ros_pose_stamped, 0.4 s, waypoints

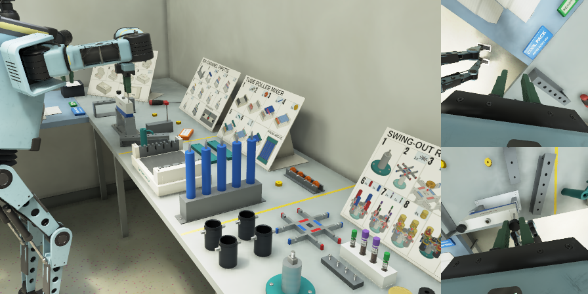R 461 -154 1015, 0 0 -100, -36 -93 0, 20. L 418 267 993, -1 1 -100, 100 1 -1, 30. Base. Camera -666 -1689 1508, 69 61 -38, 66 -75 0
right_pose: {position: {x: 0.4609, y: -0.1538, z: 1.0155}, orientation: {x: 0.983, y: -0.183, z: -0.001, w: 0.000}}
right_gripper: {position: 0.0205}
left_pose: {position: {x: 0.4183, y: 0.2670, z: 0.9930}, orientation: {x: -0.702, y: -0.712, z: 0.002, w: 0.007}}
left_gripper: {position: 0.0303}
base: {forward: 0.0000, left: 0.0000, turn_left: 0.000}

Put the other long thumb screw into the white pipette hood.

right_pose: {position: {x: 0.4596, y: -0.1533, z: 1.0055}, orientation: {x: 0.983, y: -0.183, z: 0.000, w: 0.000}}
right_gripper: {position: 0.0004}
left_pose: {position: {x: 0.4183, y: 0.2669, z: 0.9932}, orientation: {x: -0.702, y: -0.712, z: 0.002, w: 0.007}}
base: {forward: 0.0001, left: -0.0002, turn_left: 0.000}
